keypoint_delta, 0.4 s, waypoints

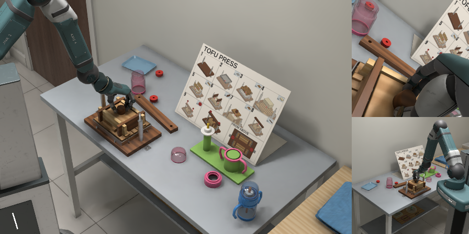R -195 1227 1499, 1 100 0, 89 -1 45, 25, tips 15 25 124, 22 66 125, 4 65 126. Base. Camera 2137, 1 65 76, 100 -1 0

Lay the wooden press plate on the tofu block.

R500500499483500493517500510t500492500i500510500m500511500 B500500500
